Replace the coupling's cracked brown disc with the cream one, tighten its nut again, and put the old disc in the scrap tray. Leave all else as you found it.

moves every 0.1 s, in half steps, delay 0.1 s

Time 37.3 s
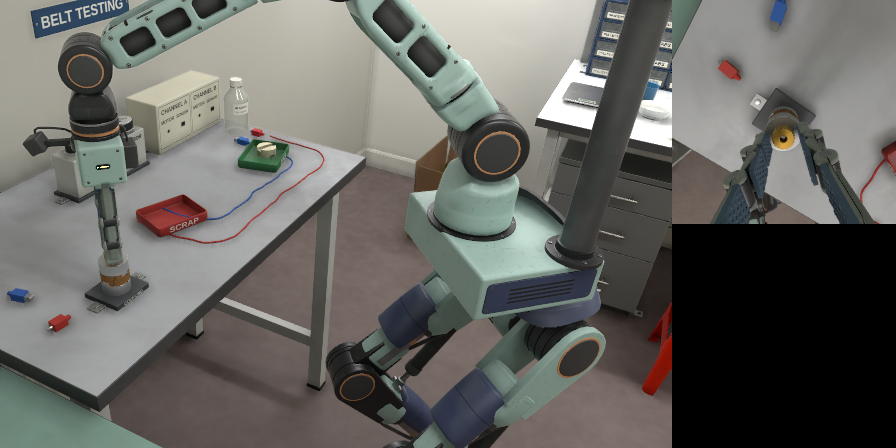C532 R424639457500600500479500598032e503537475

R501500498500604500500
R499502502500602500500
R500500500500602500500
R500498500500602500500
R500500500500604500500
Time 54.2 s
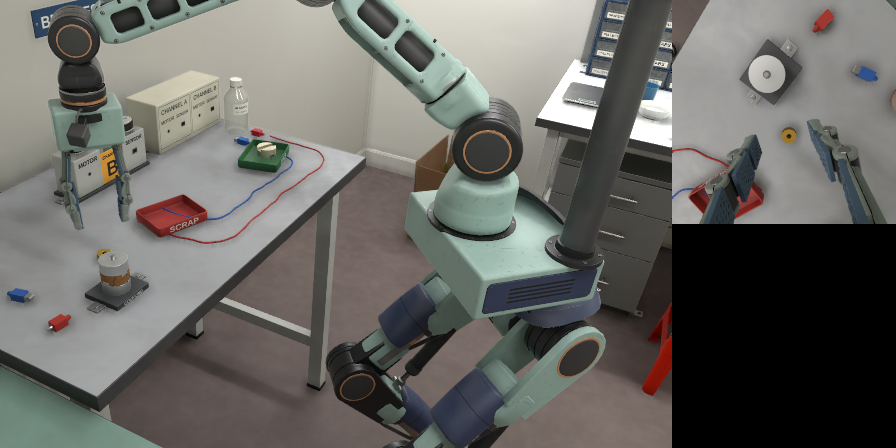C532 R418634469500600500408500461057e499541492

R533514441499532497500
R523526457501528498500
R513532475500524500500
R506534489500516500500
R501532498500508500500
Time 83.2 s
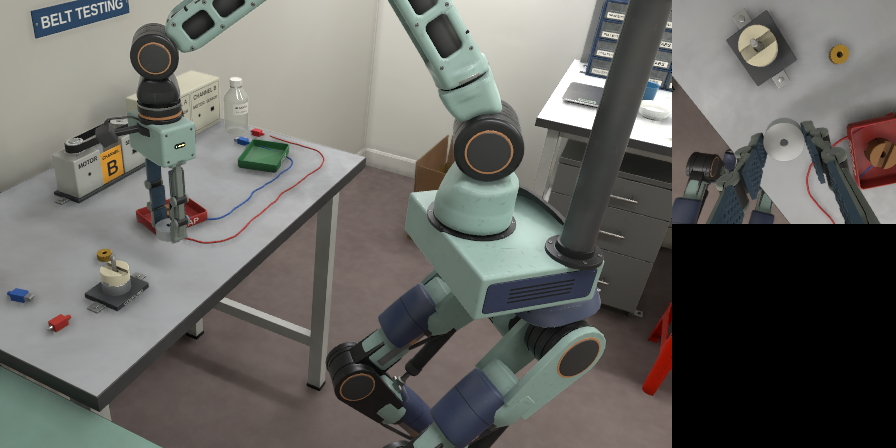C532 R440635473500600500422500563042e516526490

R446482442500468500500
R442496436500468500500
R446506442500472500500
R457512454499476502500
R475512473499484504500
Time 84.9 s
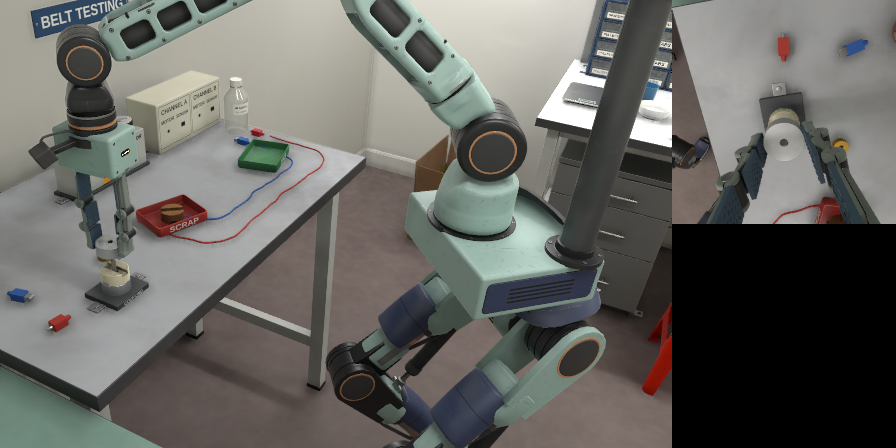C532 R424637457500600500406500535042e501538484

R500510500
R502510501
R502510501
R500512500
R498510499
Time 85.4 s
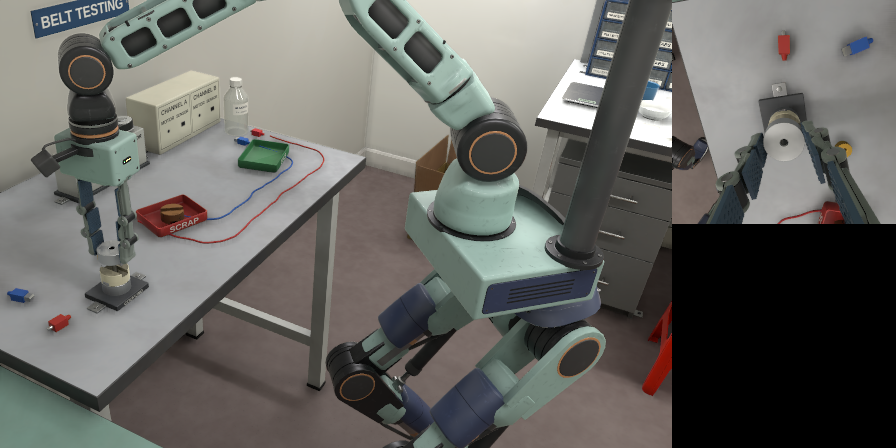C532 R424640457500600500406500535042e501539484

R500510500
R500508500
R500508500
R500510500
R500510500
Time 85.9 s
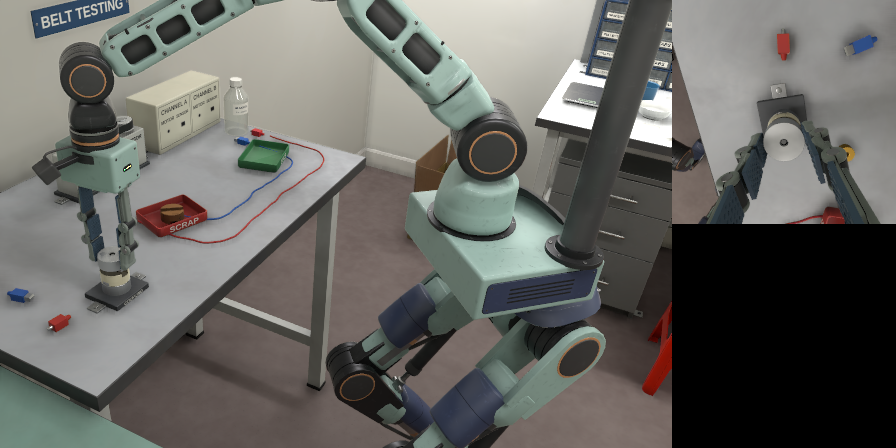C532 R424642457500600500406500535042e500540484

R500510500
R500508500
hold
hold
R500502500500500500511
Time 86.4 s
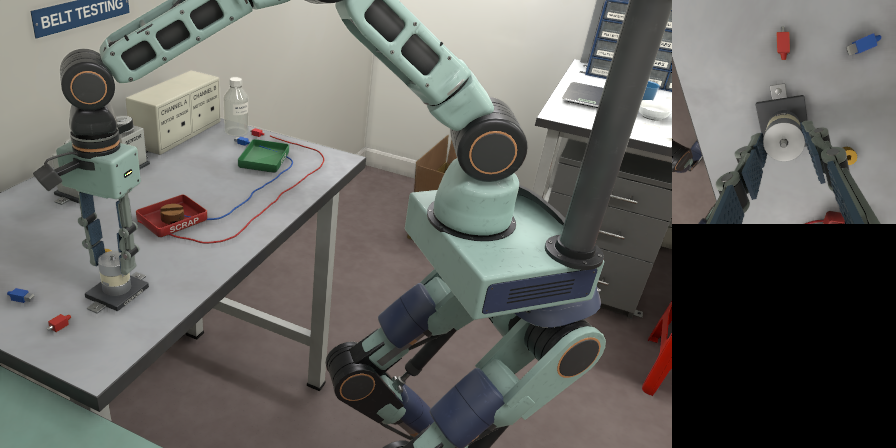C532 R424644457500600500406500535042e499540484

hold
hold
hold
R500498500500498500500
R500492500500494500500
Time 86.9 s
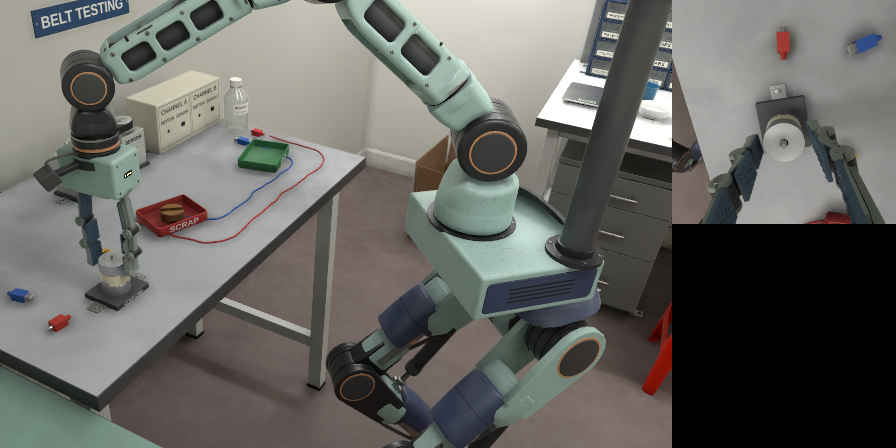C532 R424644457500600500406500534054e499540484

R500482500500488500500
R500470500500480500500
R499464502500476500500
R496466505500474500500
R490472516500470500486
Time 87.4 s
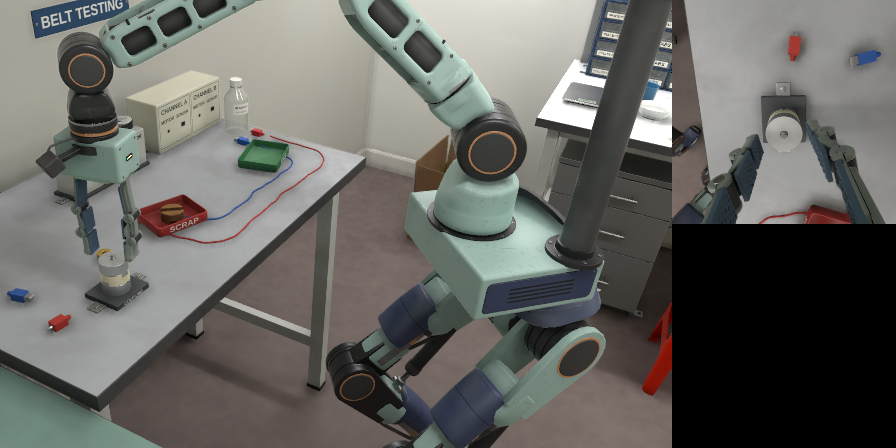C532 R423636458500600500401500513054e501538485

R486480529500466500500
R481490536500464500500
R477496543500462500500
R476500547500462500500
R476502547500464500500
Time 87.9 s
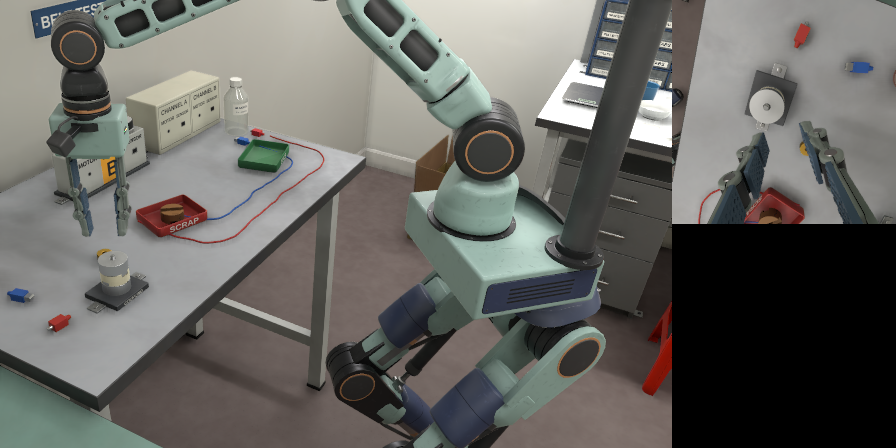C532 R418634467500600500402500481040e499541491

R477506543500464500500
R480512540500464500500
R482518534499464502500e488522530
R485524526499464502500e489520526
R490530522500464500500
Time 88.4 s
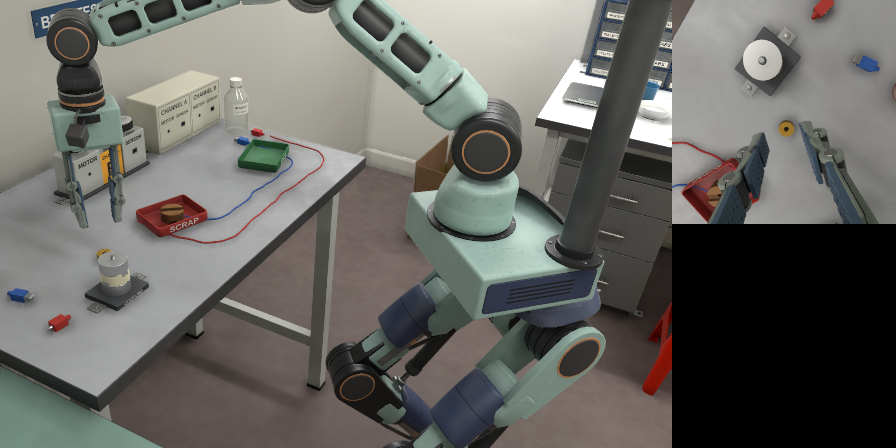C532 R413637478500600500414500449040e495547498

R493538515500464500500
R495540509499466502500
R499538504500470500500
R499530502500478500500
R500522500502486501500
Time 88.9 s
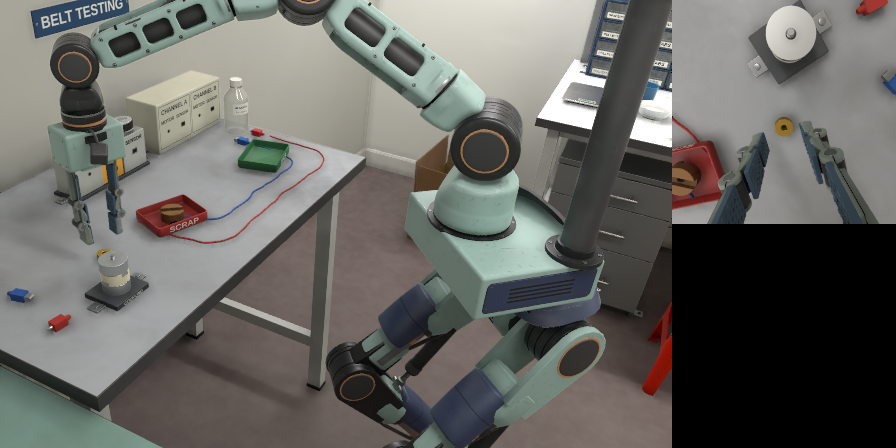C532 R412647480501600500433500426040e492552501

R500512500502492501500
hold
hold
hold
R502508501
R502518501
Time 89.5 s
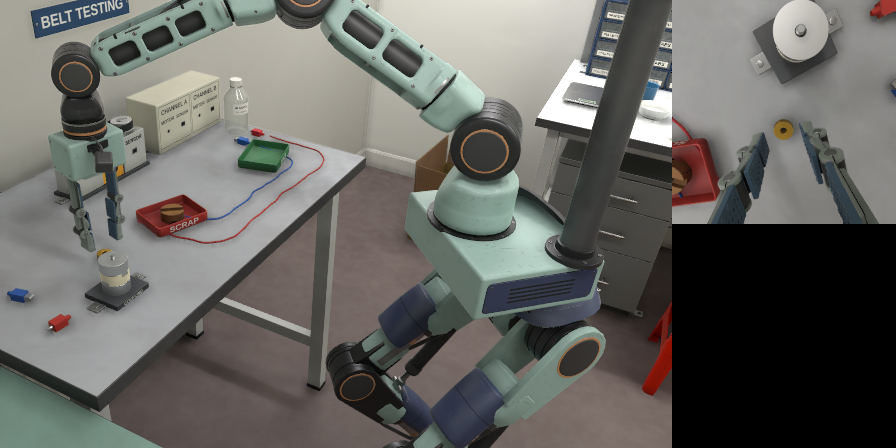C532 R412649480500600501435501424040e492553501

R501526503
R499528502
R500526500
R501520498
R500510500
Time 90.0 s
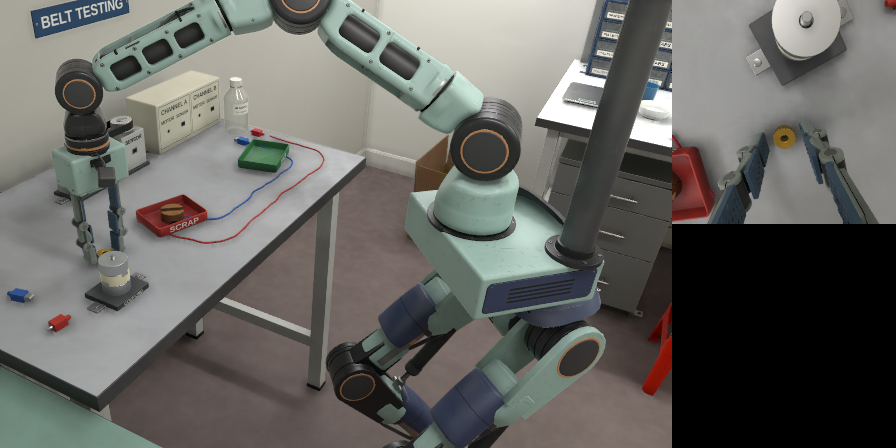C532 R412656480500600501435501424040e490555502

hold
R500500500
R500500500498500499479
hold
hold
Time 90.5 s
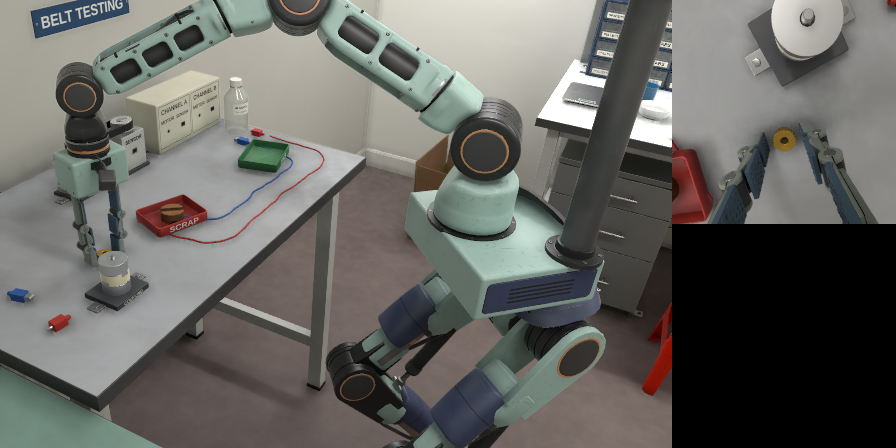C532 R412657480501600500435500424024e490556502

hold
hold
hold
R500500500502500501493
R500500500502500501504
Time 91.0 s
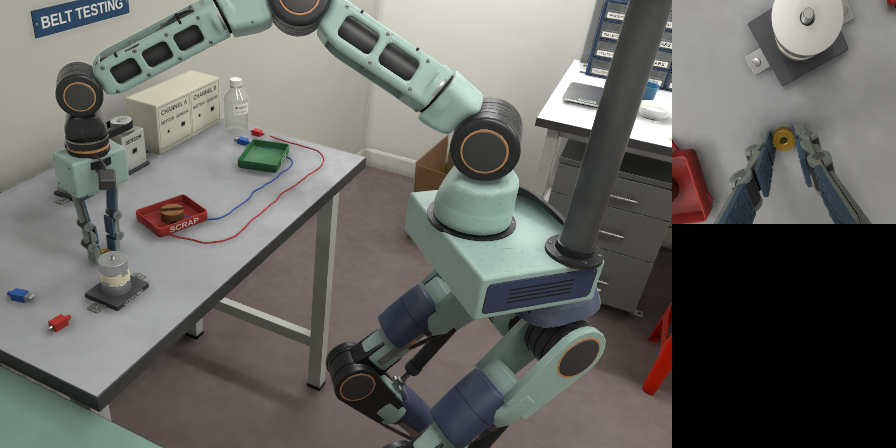C532 R412657480500600500435501424024e490556502

hold
hold
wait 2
R500492500499496502500
R500484500499492502500
R500468500500484500500
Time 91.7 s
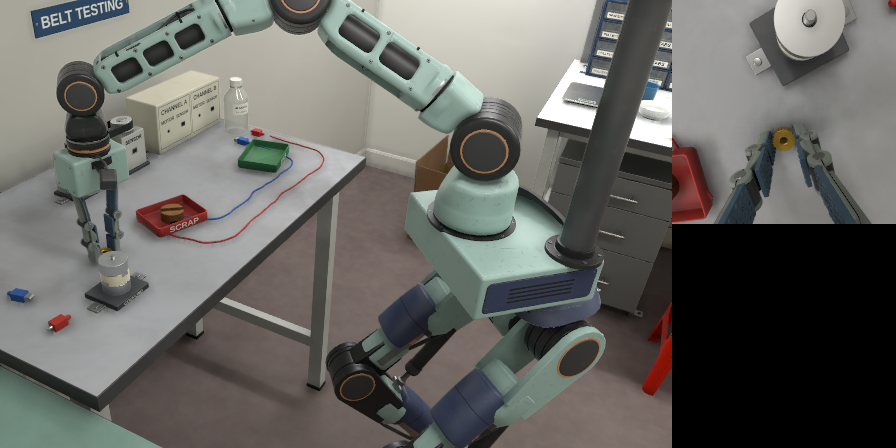C532 R412655480499600500438500422023e491554502

R501456498499476497500
R501446498498468499500
R502442494500464500500
R506444489500464500500
R510454482500464500500
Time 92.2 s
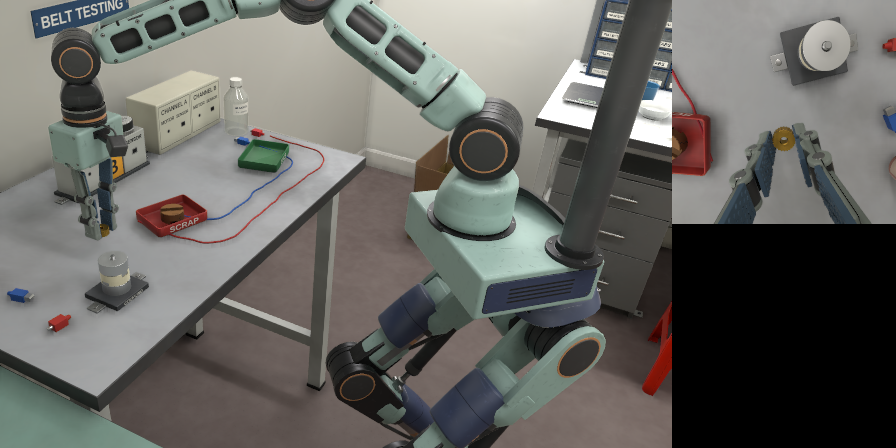C532 R413641479500600500463500407023e494550503

R515464474500464500500
R519472464500464500500
R522482455500462500500
R528490448500462500500
R529498444500464500500
